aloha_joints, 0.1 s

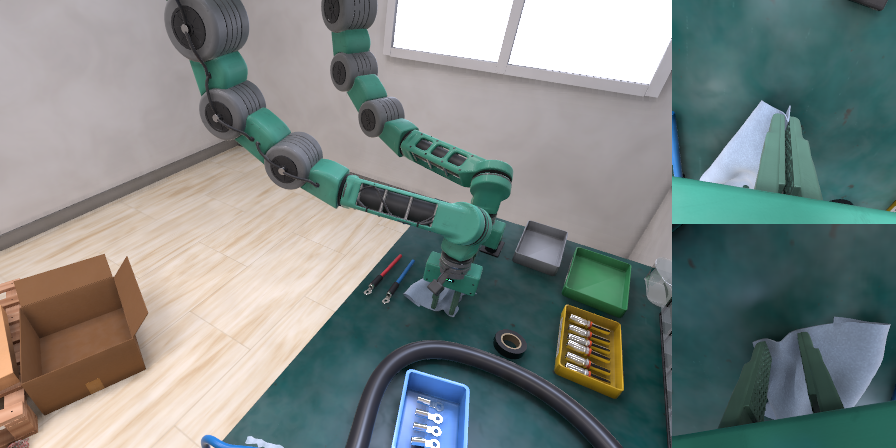R joints -15 12 32 42 148 104 63, 526 -94 771, 0 0 -100, -98 -18 0, 30. L joints -18 13 29 49 144 111 76, 521 62 800, 0 0 -100, 100 6 0, 3. Torso joints 345. Base. Camera 677 -754 1439, -47 67 -57, 81 59 3
[-0.323, 0.225, 0.500, 0.862, 2.514, 1.934, 1.325, 0.03, -0.263, 0.206, 0.557, 0.734, 2.576, 1.809, 1.091, 0.29, 0.345, 0.000, 0.000, 0.000]

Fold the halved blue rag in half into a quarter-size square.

[-0.323, 0.223, 0.502, 0.864, 2.513, 1.936, 1.325, 0.05, -0.262, 0.206, 0.549, 0.732, 2.583, 1.796, 1.096, 0.20, 0.344, 0.000, 0.000, 0.000]
